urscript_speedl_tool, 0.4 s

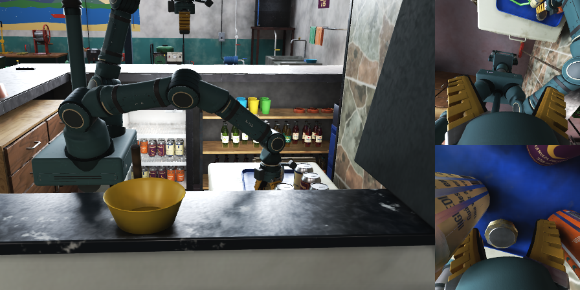R 183 572 1239, -1 100 1, 50 1 -87, 75. L -113 48 1432, 0 100 0, 6 0 -100, 87. Camera 1469, 0 30 95, 100 -1 0

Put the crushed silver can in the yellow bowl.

speedl(in_tool([-0.043, -0.022, 0.003, 0.03, -0.02, 0.60]), a=5) # right
rq_move(40) # right
speedl(in_tool([0.000, 0.000, 0.000, 0.00, 0.00, 0.00]), a=5) # left
rq_move(1) # left
